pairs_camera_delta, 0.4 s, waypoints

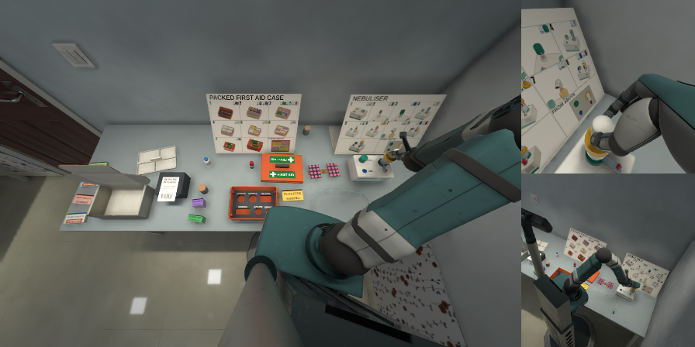R 586 -91 744, -6 -11 99, 99 -12 5, 13, tips 15 28 124, 15 67 125, 7 45 63. Base. Camera 822, 0 -40 -92

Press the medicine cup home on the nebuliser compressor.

position x=+0 y=+0 z=+0 rotation rx=+0.3 ry=+0.2 rz=+0.3 grip=+4 thumb thumb_x=+0 thumb_y=-3 thumb_z=+0 index index_x=+0 index_y=+3 index_z=+0 middle middle_x=+0 middle_y=+0 middle_z=+0 | base forward=+0 left=+0 turn_left=+0.0
